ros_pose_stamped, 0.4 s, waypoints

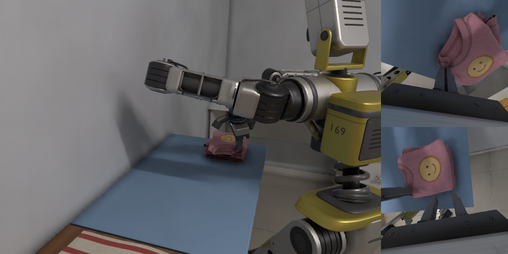R 394 29 116, 9 30 -95, 82 -57 -10, 34. L 312 131 72, 23 -25 -94, 94 -20 28, 3. Base. Camera -566 685 492, 88 -35 -32, -37 -93 2
right_pose: {position: {x: 0.3938, y: 0.0289, z: 0.1164}, orientation: {x: -0.879, y: -0.449, z: -0.109, w: 0.112}}
right_gripper: {position: 0.0339}
left_pose: {position: {x: 0.3116, y: 0.1305, z: 0.0720}, orientation: {x: 0.776, y: 0.607, z: 0.012, w: 0.171}}
left_gripper: {position: 0.0030}
base: {forward: 0.0000, left: 0.0000, turn_left: 0.000}

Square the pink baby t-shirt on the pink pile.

right_pose: {position: {x: 0.3956, y: 0.0317, z: 0.1164}, orientation: {x: -0.880, y: -0.449, z: -0.109, w: 0.112}}
left_pose: {position: {x: 0.3077, y: 0.1312, z: 0.0719}, orientation: {x: 0.776, y: 0.608, z: 0.006, w: 0.166}}
left_gripper: {position: 0.0149}
base: {forward: 0.0001, left: 0.0000, turn_left: 0.000}
